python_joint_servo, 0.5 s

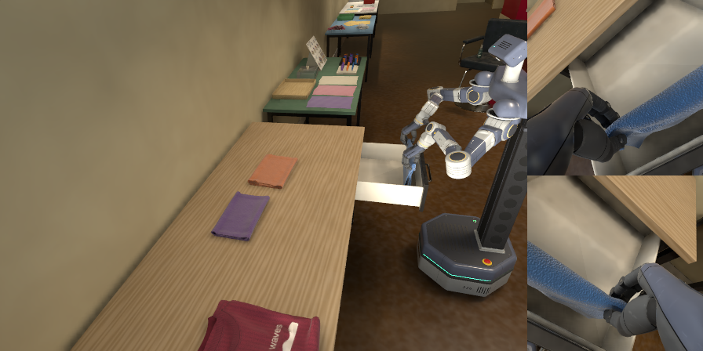R joints 47 73 -96 121 46 -87 74, 403 -124 818, -17 0 -99, 99 0 -17, 5, tips 17 38 124, 22 58 125, 4 57 125, -13 52 122, -28 54 109. L joints 48 74 -97 122 46 -85 75, 401 130 818, -16 0 -99, -99 -1 16, 6, tips 17 -37 124, 21 -58 126, 4 -57 125, -13 -52 122, -27 -54 109. Torso joints 481. Base. Camera 607 1803 1801, 30 -79 -54, -95 -30 -9
right.servo_j([0.814, 1.267, -1.669, 2.113, 0.798, -1.515, 1.296])
right.gripper.move(0.005)
right.move_thumb(0.017, 0.038, 0.124)
right.move_index(0.022, 0.058, 0.125)
right.move_middle(0.004, 0.057, 0.125)
right.move_ring(-0.013, 0.052, 0.122)
right.move_little(-0.028, 0.054, 0.109)
left.servo_j([0.837, 1.299, -1.690, 2.128, 0.811, -1.489, 1.315])
left.gripper.move(0.006)
left.move_thumb(0.017, -0.037, 0.124)
left.move_index(0.021, -0.058, 0.126)
left.move_middle(0.004, -0.057, 0.125)
left.move_ring(-0.013, -0.052, 0.122)
left.move_little(-0.027, -0.054, 0.109)
torso.move(0.481)
base.move(0.000, 0.000, 0.000)

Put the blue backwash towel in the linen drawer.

right.servo_j([0.809, 1.219, -1.747, 2.004, 0.779, -1.431, 1.255])
right.gripper.move(0.000)
right.move_thumb(0.018, 0.060, 0.115)
right.move_index(0.020, 0.046, 0.121)
right.move_middle(0.004, 0.051, 0.122)
left.servo_j([0.829, 1.248, -1.771, 2.019, 0.787, -1.405, 1.275])
left.gripper.move(0.000)
left.move_thumb(0.018, -0.059, 0.115)
left.move_index(0.020, -0.046, 0.121)
left.move_middle(0.005, -0.051, 0.122)
torso.move(0.480)
